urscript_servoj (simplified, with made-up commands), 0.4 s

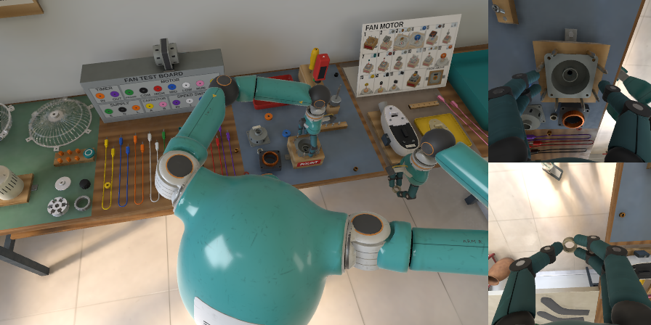R joints 85 109 -61 134 108 -84 18, 319 -341 200, 0 0 -100, 87 49 0, 16, tips 0 -19 145, 12 14 146, -12 14 146. L joints 100 27 -78 81 -89 85 -75, 472 -37 86, -4 -1 -100, -87 -50 4, 89, tips 0 54 145, 12 -53 147, -12 -53 146. Torso joints 454. Base. Camera -253 -65 1068, 49 19 -85, 35 -94 -1
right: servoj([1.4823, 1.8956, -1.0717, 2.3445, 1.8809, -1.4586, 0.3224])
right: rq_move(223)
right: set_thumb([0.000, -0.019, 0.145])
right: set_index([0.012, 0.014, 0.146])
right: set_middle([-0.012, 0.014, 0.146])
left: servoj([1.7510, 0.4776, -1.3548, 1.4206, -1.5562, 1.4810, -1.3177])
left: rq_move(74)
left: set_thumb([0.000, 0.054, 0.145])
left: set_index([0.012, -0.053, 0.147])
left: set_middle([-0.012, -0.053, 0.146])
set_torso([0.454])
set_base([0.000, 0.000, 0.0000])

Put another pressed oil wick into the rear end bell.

right: servoj([1.5226, 1.5831, -1.0527, 2.2899, 1.7931, -1.5396, 0.5730])
right: rq_move(253)
right: set_thumb([0.000, -0.016, 0.144])
right: set_index([0.012, 0.013, 0.145])
right: set_middle([-0.012, 0.011, 0.145])
left: servoj([1.7878, 0.5997, -1.3071, 1.5549, -1.4995, 1.5405, -1.2910])
left: rq_move(93)
left: set_thumb([0.000, 0.047, 0.145])
left: set_index([0.012, -0.049, 0.147])
left: set_middle([-0.012, -0.049, 0.146])
set_base([0.000, 0.000, 0.0003])
